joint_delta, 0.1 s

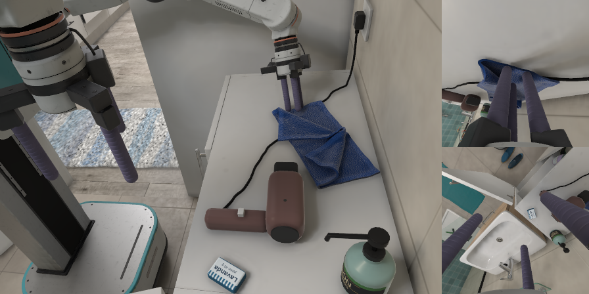R joints 152 51 38 98 -22 -107 64, 566 -348 285, 0 0 -100, 0 100 0, 116. L joints 98 19 53 45 -16 -67 -14, 833 139 19, 16 -42 -89, 66 72 -23, 25. Torso joints 706. Camera 818 -637 563, -21 73 -65, 98 16 -13

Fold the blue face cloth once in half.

R497498501496501500498500 L499513503501494492496501
